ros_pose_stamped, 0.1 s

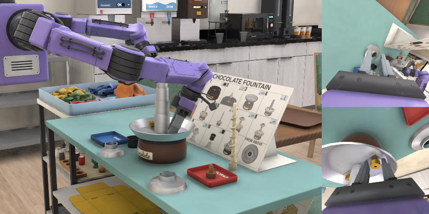R 495 -327 117, -36 21 -91, -51 -86 0, 36. L 684 111 229, 9 -53 -84, 15 -83 54, 26. Base. Camera -310 -1543 537, 51 83 -23, 85 -53 0
right_pose: {position: {x: 0.4952, y: -0.3265, z: 0.1172}, orientation: {x: -0.942, y: 0.257, z: 0.206, w: 0.057}}
right_gripper: {position: 0.0360}
left_pose: {position: {x: 0.6841, y: 0.1106, z: 0.2292}, orientation: {x: 0.956, y: 0.086, z: 0.023, w: 0.279}}
left_gripper: {position: 0.0257}
base: {forward: 0.0000, left: 0.0000, turn_left: 0.000}

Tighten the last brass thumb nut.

right_pose: {position: {x: 0.4952, y: -0.3263, z: 0.1170}, orientation: {x: -0.935, y: 0.282, z: 0.205, w: 0.062}}
left_pose: {position: {x: 0.6842, y: 0.1110, z: 0.2289}, orientation: {x: 0.956, y: 0.086, z: 0.023, w: 0.280}}
